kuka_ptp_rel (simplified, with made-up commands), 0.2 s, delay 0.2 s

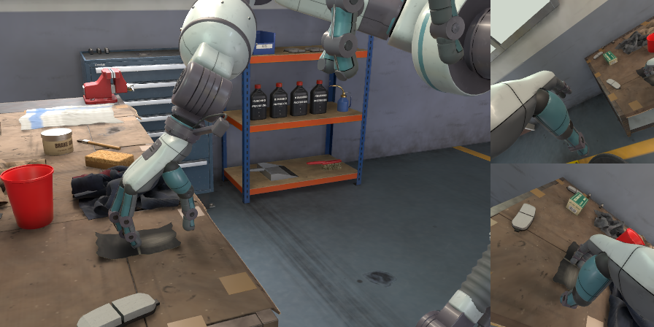R joints -33 138 46 107 68 -51 81, 775 -213 886, -12 2 -99, 98 -13 -12, 76, tips 22 10 153, 30 106 155, 6 106 154. L joints 113 45 -43 120 68 -114 57, 652 187 1225, 0 0 -100, -100 0 0, 119, tips 22 14 152, 30 -130 154, 6 -130 154. Torso joints 386. Camera 985 520 1272, -43 -84 -33, -89 46 0

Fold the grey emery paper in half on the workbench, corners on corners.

R: PTP_REL {A1 -0.32, A2 0.07, A3 -0.10, A4 0.03, A5 -0.44, A6 0.15, A7 0.40}
R: GRIP(76.3)
L: PTP_REL {A1 -0.02, A2 -0.01, A3 -0.02, A4 -0.05, A5 -0.03, A6 0.03, A7 -0.04}
